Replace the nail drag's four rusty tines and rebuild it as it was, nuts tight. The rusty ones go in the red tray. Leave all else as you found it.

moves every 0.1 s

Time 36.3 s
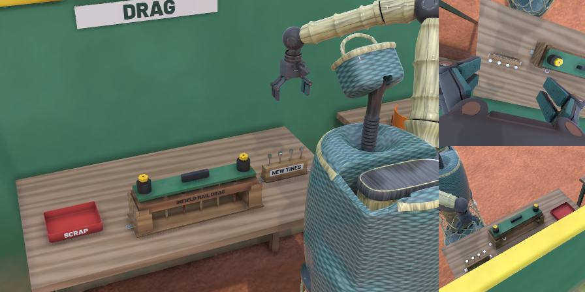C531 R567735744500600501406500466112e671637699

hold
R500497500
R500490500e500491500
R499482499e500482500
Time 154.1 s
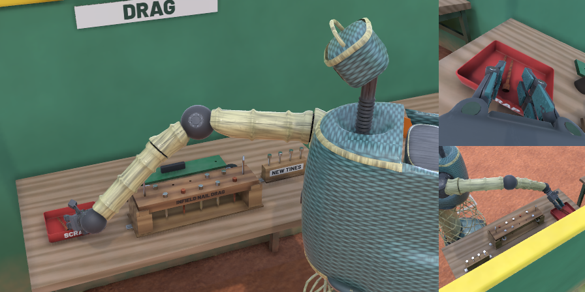C531 R363823667449550570581500559035e480723666

R500492500
R501482500499500500500
R504466501497500498500e503470513
R509454502495500496500e507458522
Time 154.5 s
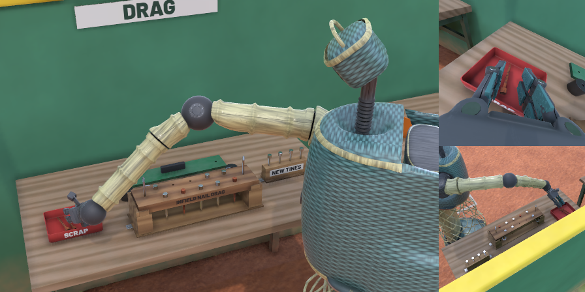C531 R364813667450553569581500559035e481716668

R518448507492500494500e513447533
R529450510489500492500e519444543
R538453512487500490500e525447550
R543457513486501489500e530453552
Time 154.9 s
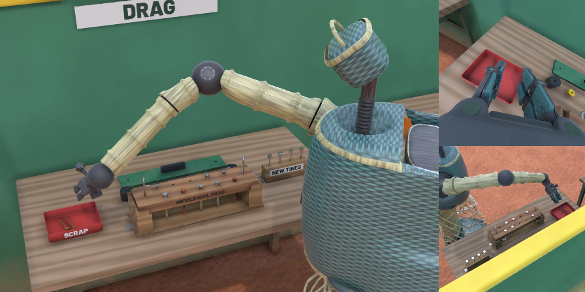C531 R378791671457569558581500559035e489692686

R546461513485501488500e534460554
R549465512484500488500e537467555
R553470513485500488500e539474555
R557477513486501489500e540482553
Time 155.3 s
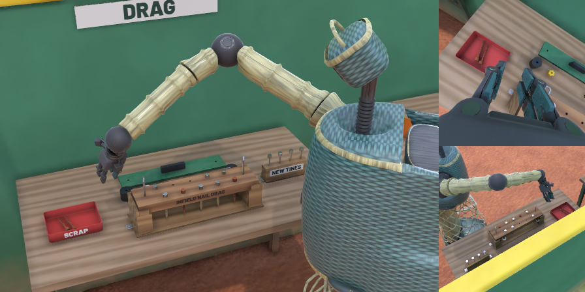C531 R400777677470586541581500559035e505677709

R559486512486501489500e540488550
R561493511487500489500e540494548
R561498510487500490500e540499546
R562501510488501490500e541502544
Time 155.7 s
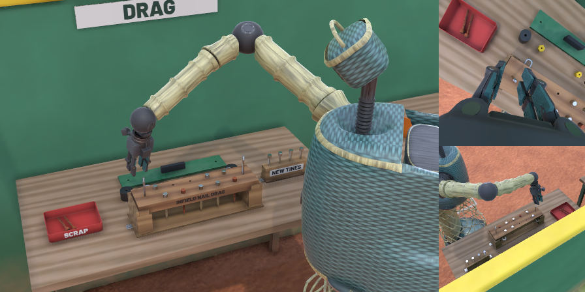C531 R427775681482596523581501559035e524673730

R563502510488501490500e541505542
R562503509488500490500e543508541
R561509509489500491500e541514538
R556518509490500491500e537519534
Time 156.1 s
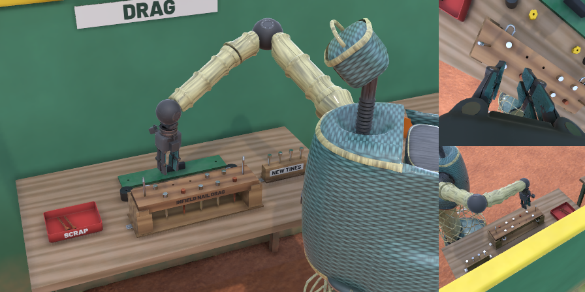C531 R454778685494600507581501559035e543676748

R542531507492500493500e523523525
R526541504495501495500
R512534501
R504520499499500499500
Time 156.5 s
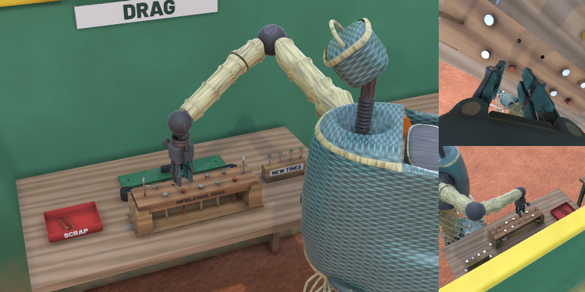C531 R463792686500600500581500559035e548684755

R501509499
R501504500
R500502500
hold
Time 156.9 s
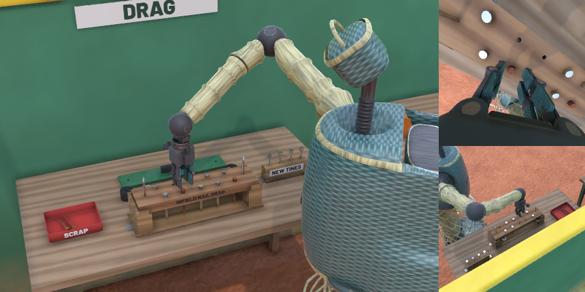C531 R464794687500600500581500559035e547685755

hold
hold
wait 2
R499500499
hold
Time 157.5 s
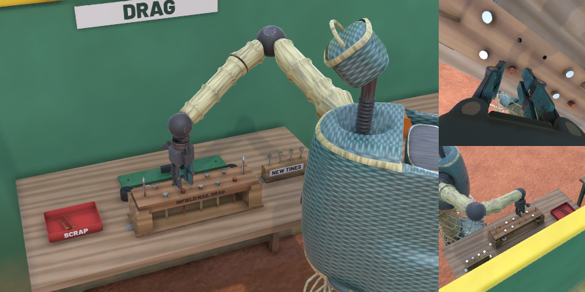C531 R463794686500600500581500559035e547685755

hold
hold
R500509500
R499518500e494510500
R499519499e494513501
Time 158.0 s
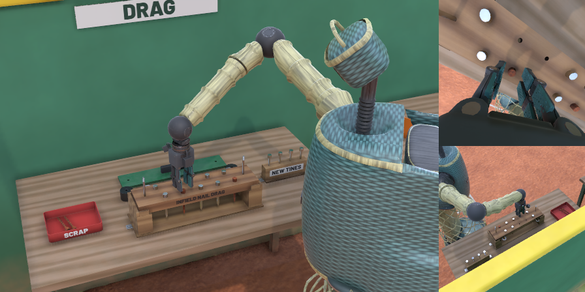C531 R463798686500600500581500559035e546687755

R499515500e495508500
R500509500
R501504499
R500502499
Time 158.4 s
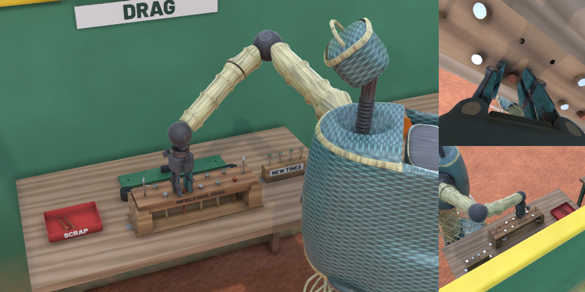C531 R463803686500600500581500559035e544690755

hold
hold
R501499500500500500464
hold
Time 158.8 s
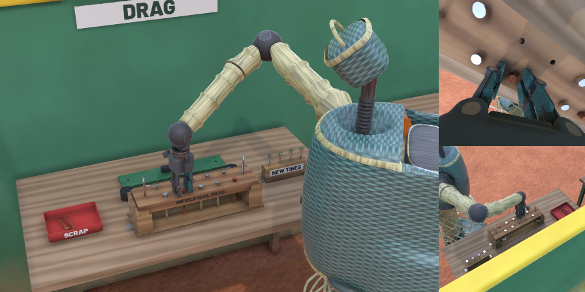C531 R463803686500600500581500559032e544690755

R500499499
hold
hold
hold
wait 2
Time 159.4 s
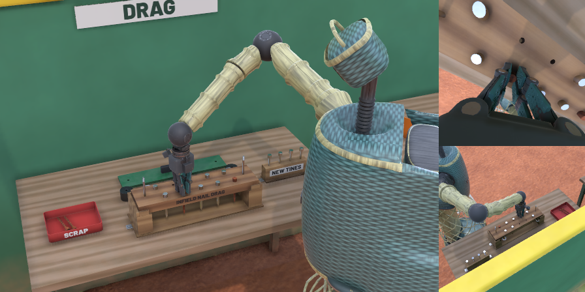C531 R463803686500600500581500559013e544690755

R500493500
R500484500
R500470499e510488502
R500457499e514484502
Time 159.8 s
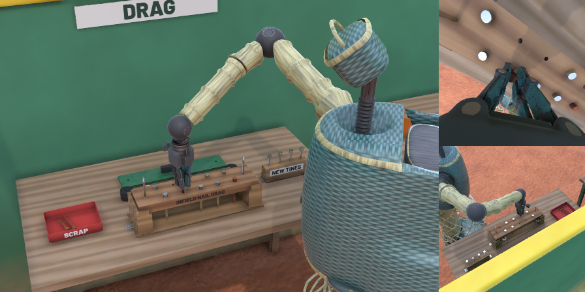C531 R463793686500600500581500559013e547686755

R499447499e516479501
R499443500e516477499
R500442500e517477499
R498442499e514478497
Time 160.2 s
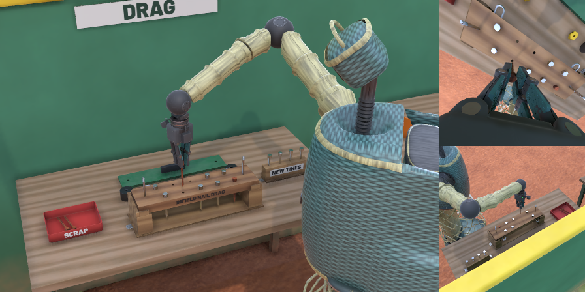C531 R463768686499600500581501559013e554677755

R489442497503500501500e504476490
R476448495506500503500
R458465491509500506500
R443484488513500509500e461479463
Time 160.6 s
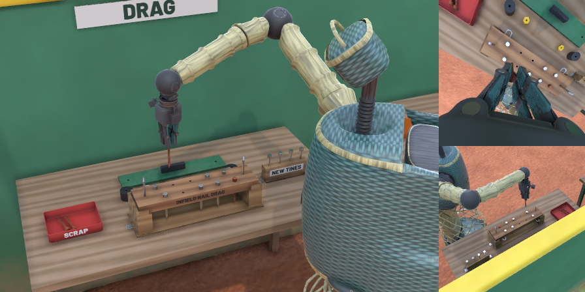C531 R449749684493599510581500559013e551666747

R436500487515500511500e453486458
R435509487515500512500e452491456
R438516487515499512500e453496455
R440522487515499512500e453502454
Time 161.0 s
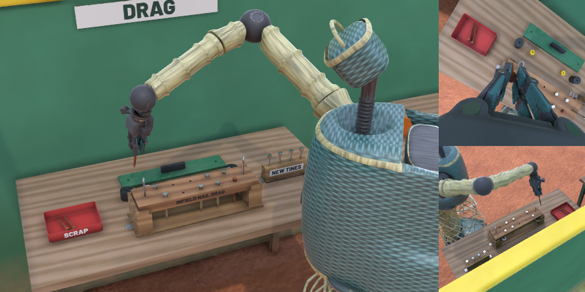C531 R422753679478592532581499559013e530662728

R442528488515500512500e454508453
R443532489515500512500e455514452
R444533489515499512500e456520451
R444533488515499512500e457525449
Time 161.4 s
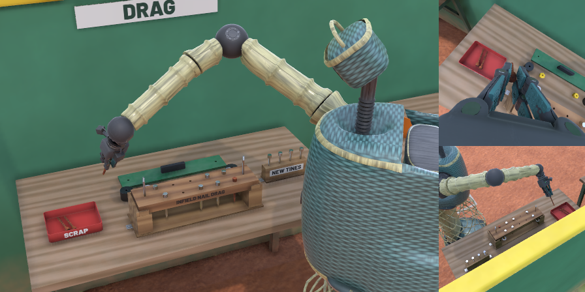C531 R396767675464578551581499558013e509668707

R445535488515499512500e459531449
R448537489514499512500e462536449
R454544491513499511500e466544454
R462550492512499510500e470549457
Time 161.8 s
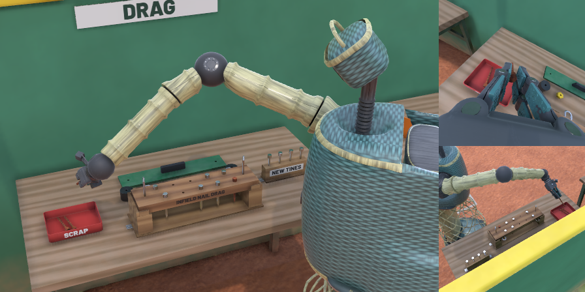C531 R374784671454560565581500558013e492684685

R474554494510499508500e476550465
R485553495507499506500e483546475
R494541498504499504500e489534485
R499527500e494521493
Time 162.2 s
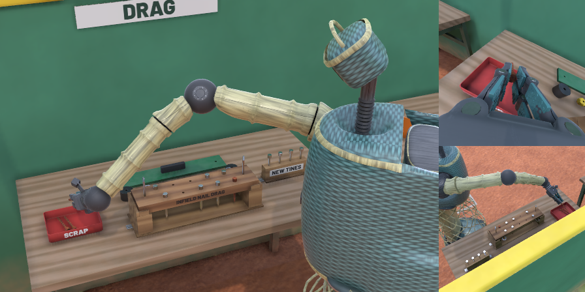C531 R368803669449550570581500559013e484703673

R500513500
hold
hold
R501500500
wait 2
R501500500
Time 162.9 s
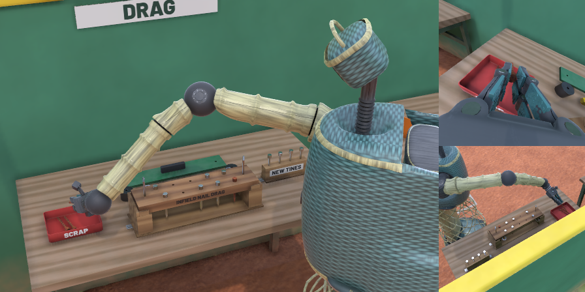C531 R368805669449550570581500559013e483705673

hold
hold
hold
R500510500
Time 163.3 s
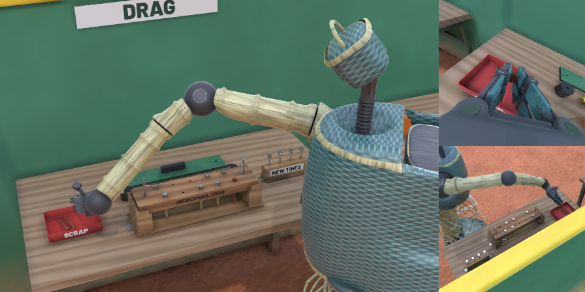C531 R368806669449550570581500559013e483705673

R501521500
R501529499e495523495
R500531499e496525495
R500528500e497522495
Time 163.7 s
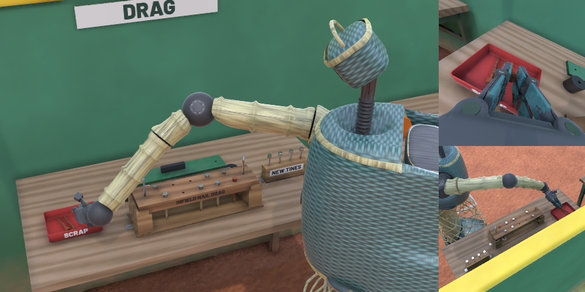C531 R368819669449550570581500559013e482714671

R501521500500500500522e498518498
R501510499
hold
R500499500
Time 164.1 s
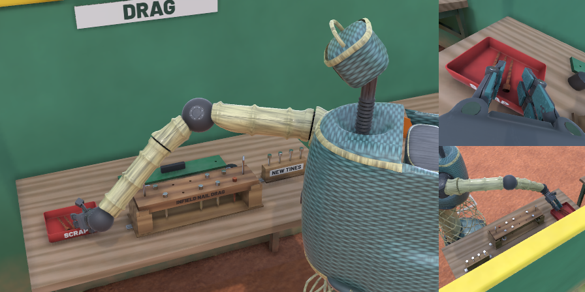C531 R368823669449550570581500559035e481719670

hold
hold
hold
hold
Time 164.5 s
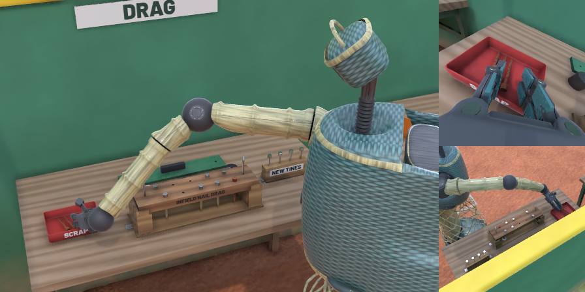C531 R369823669449550570581500559035e481719670

R500491500
R500481500499501501500
R503465501496501500500e505470513
R510453502493502499500e510458524
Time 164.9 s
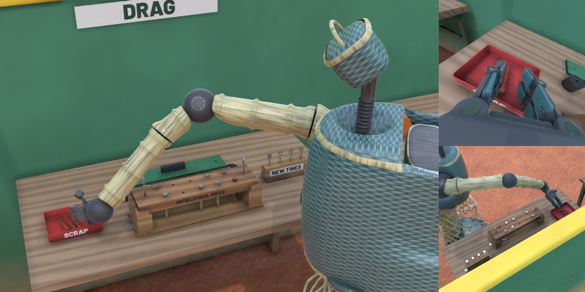C531 R369812669450553568582502558035e482712673

R520447507489503497500e516449535
R531449510486503494500e523447545
R538451512484503492500e530449552
R543455513482504491500e534457555
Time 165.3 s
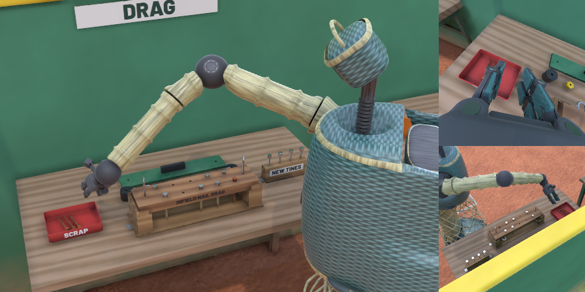C531 R384790673458570557584507553035e492689691

R547460514483505491500e537465555
R551465514484504491500e540470554
R555472514485504492500e542476552
R558479516486505493500e543482550
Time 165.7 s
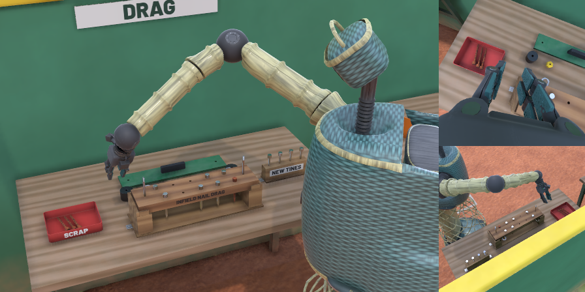C531 R407776679469586541588510546035e510675715

R560488516488505493500e542488547
R561494516490505494500e542492544
R562499516491505495500e543496542
R563501516492505495500e545499541
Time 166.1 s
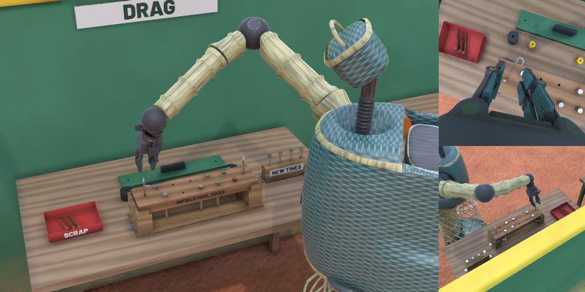C531 R434774686477593529592510538035e529670734

R564502516492505495500e546501539
R563502516492505495500e548503537
R563502516492505494500e550506536
R563502516493505494500e551510534
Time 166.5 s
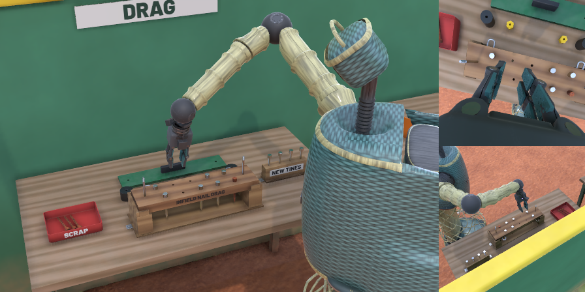C531 R461775693485597519595509531035e551671751

R562501516493505495500e555512533
R562502516493505495500e558517532
R563501516493505494500e560520529
R563503516493505494500e563524527
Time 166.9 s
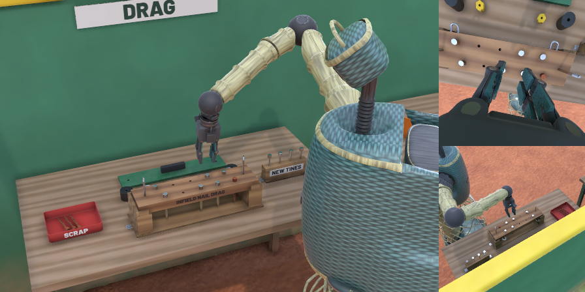C531 R489775700492599509597505523035e577678765

R561508515493506494500e563530525
R558516514493506494500e558535520
R544530510495506495500e541534515
R528540506497505497500e519527508
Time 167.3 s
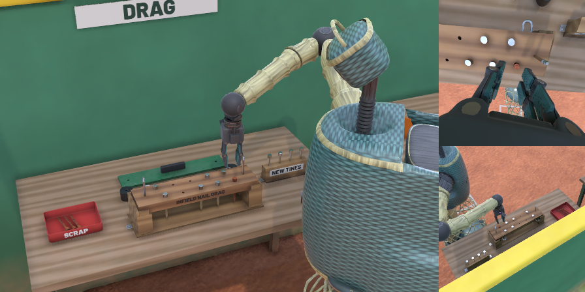C531 R511785705498600500599502514035e601693774

R512534503499504498500e504516504
R504521500
R501511499
R501504499
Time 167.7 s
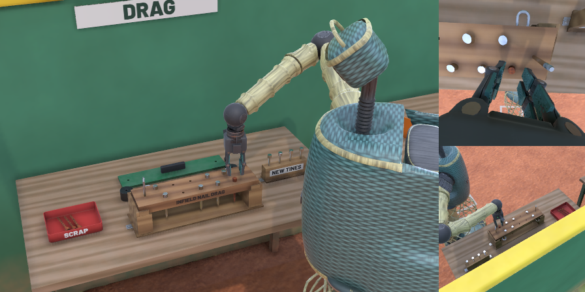C531 R513794705500600500599500512035e602697775

R500501500
hold
R500500499
hold
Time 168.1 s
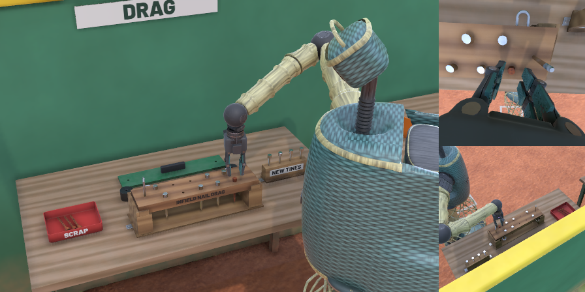C531 R513794705500600500599500512035e602697775

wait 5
R499499499
hold
hold
hold
